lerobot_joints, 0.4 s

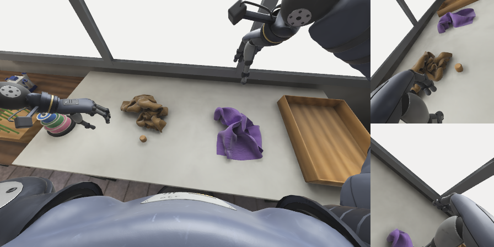R joints 95 46 -69 119 70 -98 67, 503 -159 282, 0 0 -100, 100 0 0, 96, tips 15 -12 123, 21 106 124, 4 106 125, -13 107 122, -28 104 102. L joints 51 102 -65 117 128 -50 -53, 366 369 108, -6 -11 -99, -59 81 -5, 41, tips 15 -19 124, 23 -75 125, 6 -76 125, -10 -40 66, -21 -39 59. Torso joints 618. Base. Head 3 58. Camera 119 4 535, 53 3 -85, 6 -100 0
{"right_j1.pos": 94.9, "right_j2.pos": 46.2, "right_j3.pos": -68.6, "right_j4.pos": 119.0, "right_j5.pos": 69.7, "right_j6.pos": -97.9, "right_j7.pos": 67.2, "right_grip.pos": 100, "right_thumb_x.pos": 14.9, "right_thumb_y.pos": -12.0, "right_thumb_z.pos": 123.1, "right_index_x.pos": 21.1, "right_index_y.pos": 105.6, "right_index_z.pos": 124.2, "right_middle_x.pos": 3.9, "right_middle_y.pos": 106.3, "right_middle_z.pos": 125.3, "right_ring_x.pos": -12.6, "right_ring_y.pos": 106.7, "right_ring_z.pos": 121.6, "right_little_x.pos": -28.1, "right_little_y.pos": 104.3, "right_little_z.pos": 102.2, "left_j1.pos": 50.6, "left_j2.pos": 101.9, "left_j3.pos": -64.8, "left_j4.pos": 117.1, "left_j5.pos": 127.8, "left_j6.pos": -49.8, "left_j7.pos": -53.1, "left_grip.pos": 43, "left_thumb_x.pos": 15.4, "left_thumb_y.pos": -19.2, "left_thumb_z.pos": 124.0, "left_index_x.pos": 23.3, "left_index_y.pos": -75.4, "left_index_z.pos": 125.1, "left_middle_x.pos": 6.1, "left_middle_y.pos": -75.7, "left_middle_z.pos": 124.6, "left_ring_x.pos": -9.9, "left_ring_y.pos": -40.0, "left_ring_z.pos": 66.3, "left_little_x.pos": -21.1, "left_little_y.pos": -38.7, "left_little_z.pos": 59.3, "t1.pos": 617.9, "forward.pos": 0.0, "left.pos": 0.0, "turn_left.pos": 0.0, "pan.pos": 3.4, "tilt.pos": 58.0}

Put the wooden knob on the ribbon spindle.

{"right_j1.pos": 94.9, "right_j2.pos": 46.2, "right_j3.pos": -68.6, "right_j4.pos": 119.0, "right_j5.pos": 69.7, "right_j6.pos": -97.9, "right_j7.pos": 67.2, "right_grip.pos": 100, "right_thumb_x.pos": 14.9, "right_thumb_y.pos": -12.0, "right_thumb_z.pos": 123.1, "right_index_x.pos": 21.1, "right_index_y.pos": 105.6, "right_index_z.pos": 124.3, "right_middle_x.pos": 3.9, "right_middle_y.pos": 106.3, "right_middle_z.pos": 125.3, "right_ring_x.pos": -12.6, "right_ring_y.pos": 106.7, "right_ring_z.pos": 121.6, "right_little_x.pos": -28.1, "right_little_y.pos": 104.3, "right_little_z.pos": 102.2, "left_j1.pos": 48.6, "left_j2.pos": 92.2, "left_j3.pos": -61.6, "left_j4.pos": 126.2, "left_j5.pos": 114.3, "left_j6.pos": -50.7, "left_j7.pos": -47.8, "left_grip.pos": 45, "left_thumb_x.pos": 15.4, "left_thumb_y.pos": -17.7, "left_thumb_z.pos": 124.1, "left_index_x.pos": 23.3, "left_index_y.pos": -76.3, "left_index_z.pos": 125.2, "left_middle_x.pos": 6.1, "left_middle_y.pos": -76.5, "left_middle_z.pos": 124.7, "left_ring_x.pos": -10.5, "left_ring_y.pos": -40.0, "left_ring_z.pos": 66.0, "left_little_x.pos": -20.7, "left_little_y.pos": -38.6, "left_little_z.pos": 59.7, "t1.pos": 617.9, "forward.pos": 0.0, "left.pos": 0.0, "turn_left.pos": 0.0, "pan.pos": 3.4, "tilt.pos": 58.0}
